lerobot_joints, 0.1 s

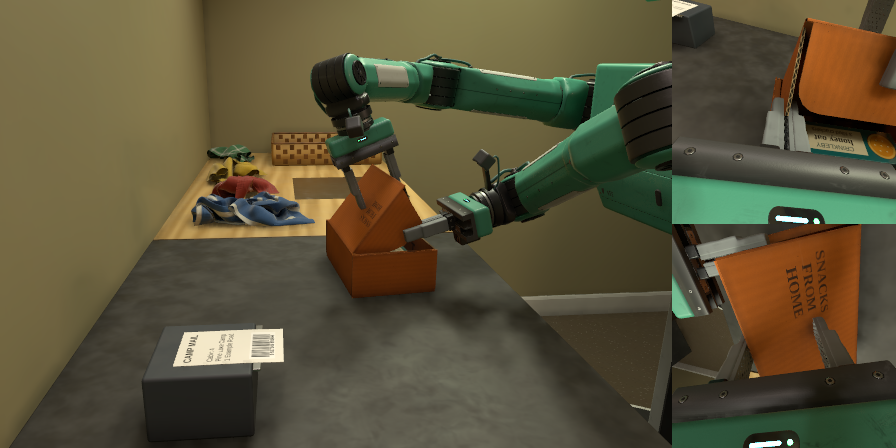R joints 98 3 -93 52 114 -106 -39, 650 21 154, -35 0 -93, 93 2 -35, 61. L joints 100 28 -121 125 9 -91 118, 615 98 104, 96 4 -26, 4 -100 0, 2. Torso joints 514. Base. Camera 885 963 382, -16 -95 -28, -99 16 0
{"right_j1.pos": 98.2, "right_j2.pos": 2.5, "right_j3.pos": -93.1, "right_j4.pos": 52.3, "right_j5.pos": 114.2, "right_j6.pos": -106.1, "right_j7.pos": -38.6, "right_grip.pos": 55, "left_j1.pos": 99.8, "left_j2.pos": 27.8, "left_j3.pos": -120.5, "left_j4.pos": 124.7, "left_j5.pos": 9.4, "left_j6.pos": -90.8, "left_j7.pos": 117.7, "left_grip.pos": 2, "t1.pos": 513.9, "forward.pos": 0.0, "left.pos": 0.0, "turn_left.pos": 0.0}

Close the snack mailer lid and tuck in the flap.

{"right_j1.pos": 97.8, "right_j2.pos": 2.3, "right_j3.pos": -93.3, "right_j4.pos": 51.7, "right_j5.pos": 113.7, "right_j6.pos": -105.7, "right_j7.pos": -39.0, "right_grip.pos": 54, "left_j1.pos": 99.9, "left_j2.pos": 28.0, "left_j3.pos": -120.3, "left_j4.pos": 124.8, "left_j5.pos": 9.8, "left_j6.pos": -90.3, "left_j7.pos": 117.7, "left_grip.pos": 0, "t1.pos": 513.5, "forward.pos": 0.1, "left.pos": 0.0, "turn_left.pos": 0.0}
